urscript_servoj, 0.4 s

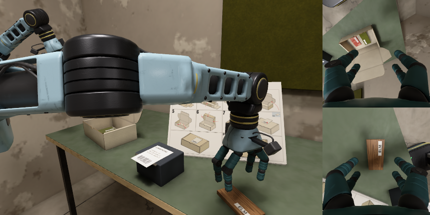R joints 108 66 -121 64 -77 80 18, 501 -532 83, 0 0 -100, -92 40 0, 78, tips 19 -47 131, 19 47 131, -19 47 131, -19 -47 131. L joints 140 67 -96 123 110 -100 -57, 388 242 344, 37 0 -93, 39 91 16, 77, tips 19 47 131, 19 -47 131, -19 -47 131, -19 47 131. Torso joints 614. Base. Camera 91 -697 374, 66 70 -26, 72 -69 -4
servoj([1.8822, 1.1546, -2.1072, 1.1157, -1.3460, 1.3975, 0.3212]) # right
rq_move(78) # right
set_thumb([0.019, -0.047, 0.131]) # right
set_index([0.019, 0.047, 0.131]) # right
set_middle([-0.019, 0.047, 0.131]) # right
set_ring([-0.019, -0.047, 0.131]) # right
servoj([2.4441, 1.1741, -1.6808, 2.1554, 1.9166, -1.7508, -0.9992]) # left
rq_move(79) # left
set_thumb([0.019, 0.047, 0.131]) # left
set_index([0.019, -0.047, 0.131]) # left
set_middle([-0.019, -0.047, 0.131]) # left
set_ring([-0.019, 0.047, 0.131]) # left
set_torso([0.614])
set_base([0.000, 0.000, 0.0000])

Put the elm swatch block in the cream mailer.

servoj([1.7254, 1.1198, -2.1086, 1.0599, -1.3072, 1.2542, 0.2929]) # right
rq_move(77) # right
set_middle([-0.019, 0.048, 0.131]) # right
set_ring([-0.019, -0.048, 0.131]) # right
rq_move(78) # left
set_index([0.019, -0.048, 0.131]) # left
set_base([0.000, 0.000, 0.0001])
